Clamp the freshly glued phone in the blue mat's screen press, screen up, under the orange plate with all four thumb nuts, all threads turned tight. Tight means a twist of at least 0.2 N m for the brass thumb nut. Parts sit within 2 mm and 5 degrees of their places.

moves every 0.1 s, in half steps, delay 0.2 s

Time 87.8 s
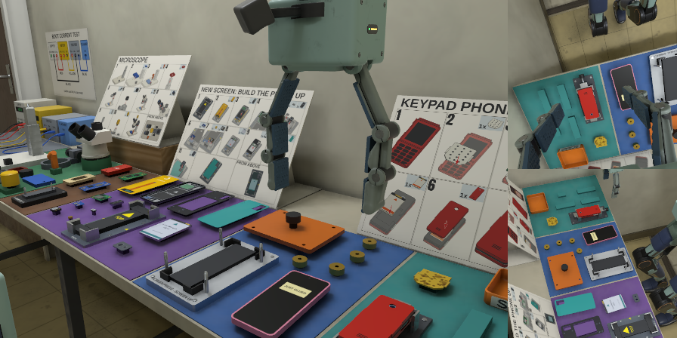C516 R519536359500600500425500566092e448419340

R480570571502496501500
R480570569503496499500
R482574565501496498500
R484578558500496500500
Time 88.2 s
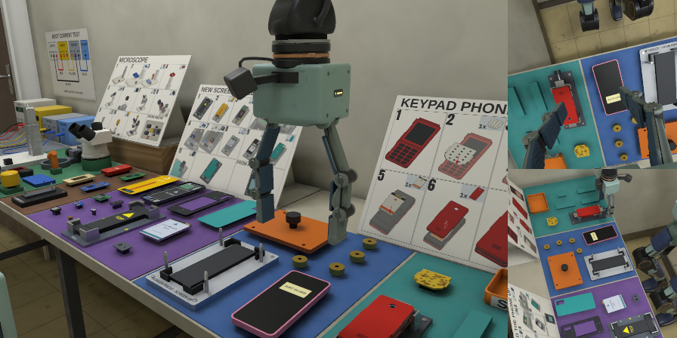C516 R514554377500600500423500564092e456423347

R487584548
R495580528503498499500
R497570510
R500540500
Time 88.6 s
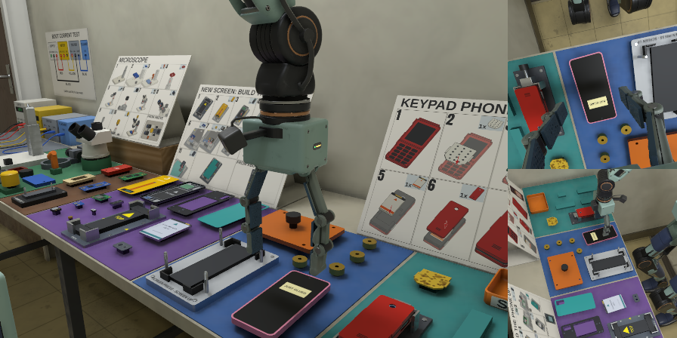C516 R512570385500600499422500563092e466430356

R500512500
hold
hold
R501518498
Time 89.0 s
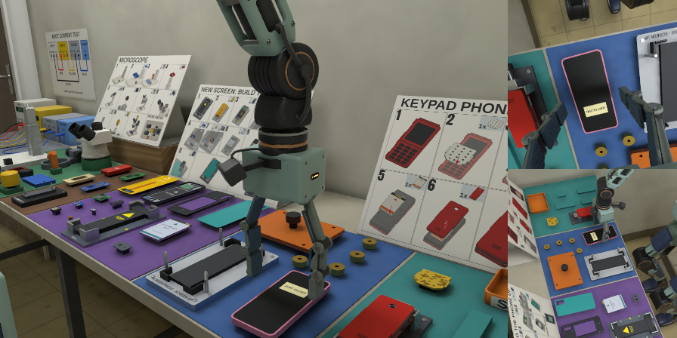C516 R512575385500600500422500562092e469433358

R501536496
R501538498
R500528500
R500516500
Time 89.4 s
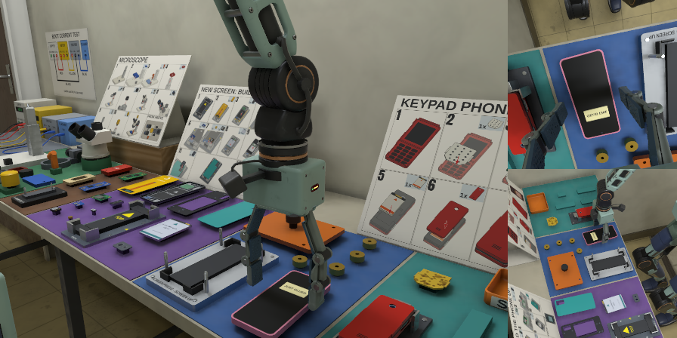C516 R512581385500600500422500562092e472436360

hold
hold
R500500500500500500470
hold
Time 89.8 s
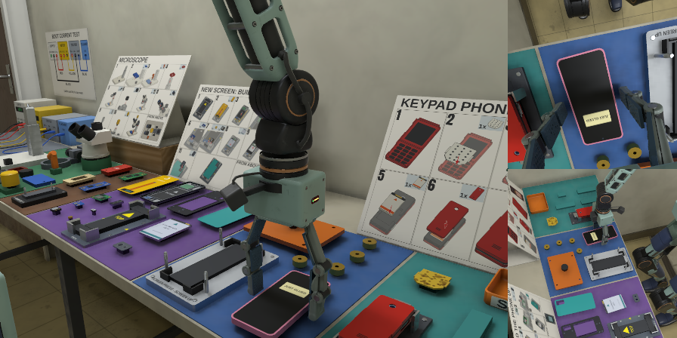C516 R512583385500600500422500562092e474437360

hold
hold
hold
hold
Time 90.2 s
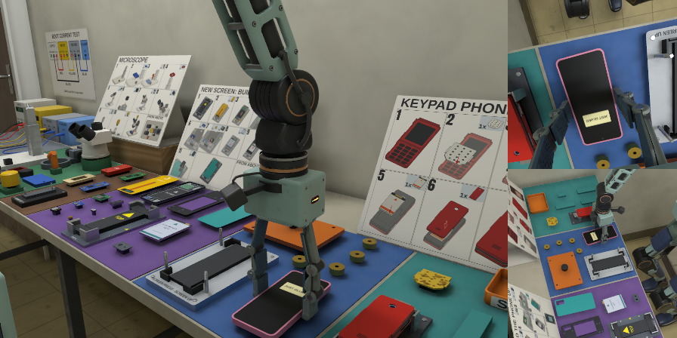C516 R512583385500600500422500562071e474437360

hold
hold
R500480500
R497458503
R482444517500502500500
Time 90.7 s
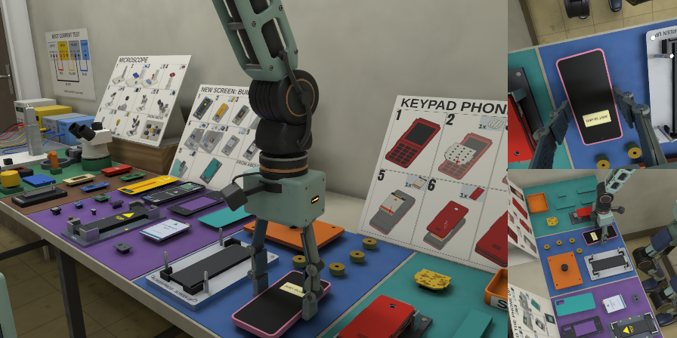C516 R512580385500600500422500562071e473436360

R463442537
R444462558497504501500
R431482573499506502500
R423496579500506500500
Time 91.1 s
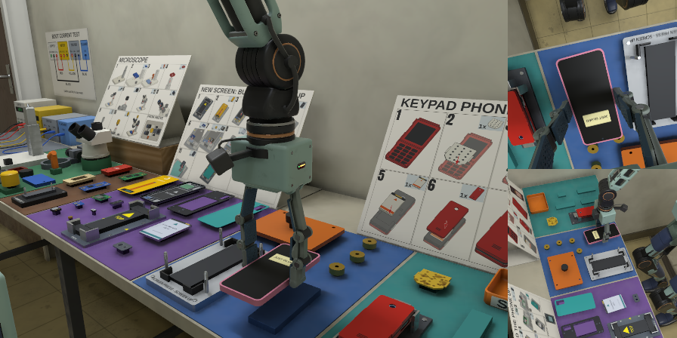C516 R505571392500600500423500564071e463430361

R423498579500506500500
R432506571
R447516557501504503500
R470528530
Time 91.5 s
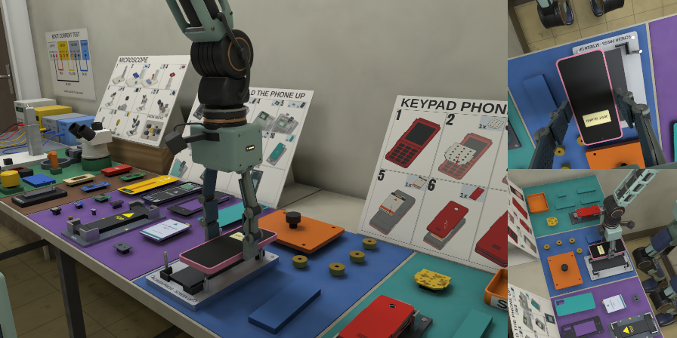C516 R489571409500600499426501567071e455430370

R488534511
R499524502
hold
hold
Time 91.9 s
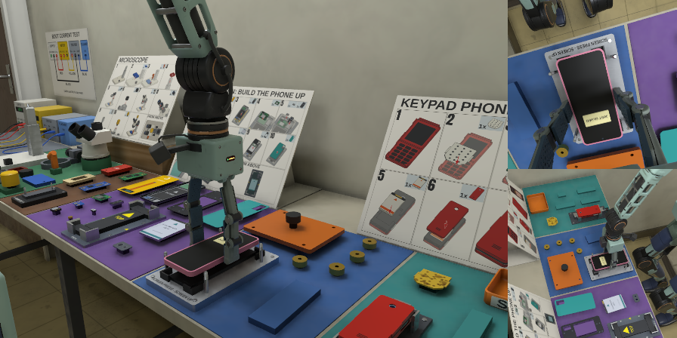C516 R485577413499600500426500568071e456433375

hold
hold
R500502500
R499504502
R499506502
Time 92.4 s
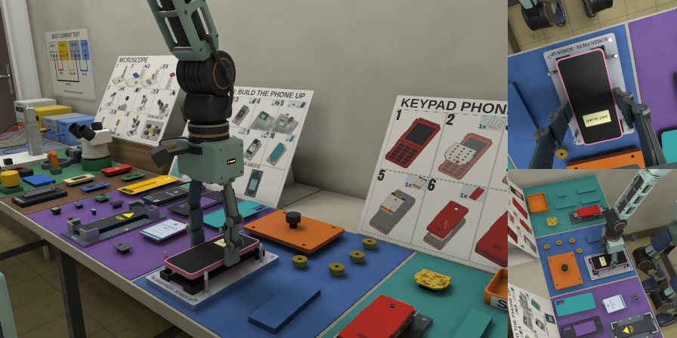C516 R485577413499600500426500568071e457433375

R500508500
R500510500
R500510500
R500510500
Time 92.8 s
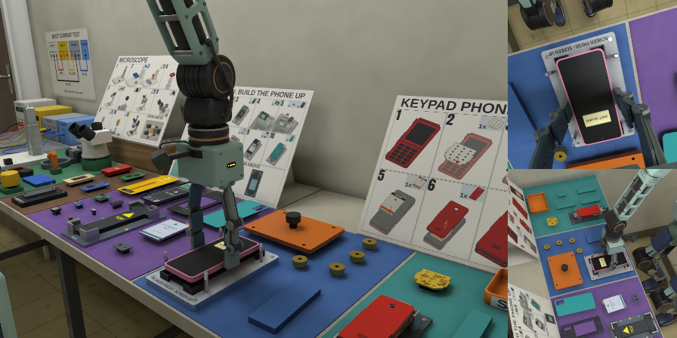C516 R485579413499600500426500568071e457434376

R500508500
R500504500
hold
hold
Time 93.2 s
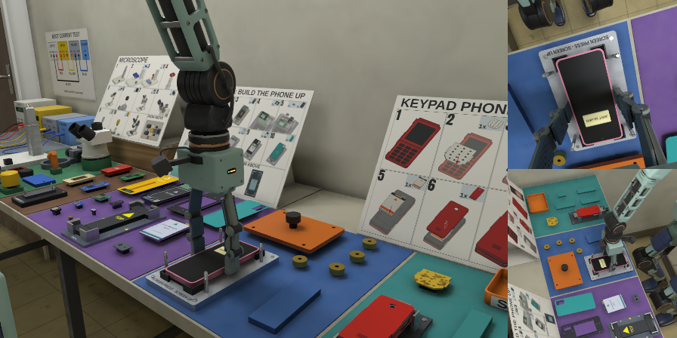C516 R485581413500600500426500568071e458435377

hold
hold
R499500497
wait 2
R500502500499500502513
hold
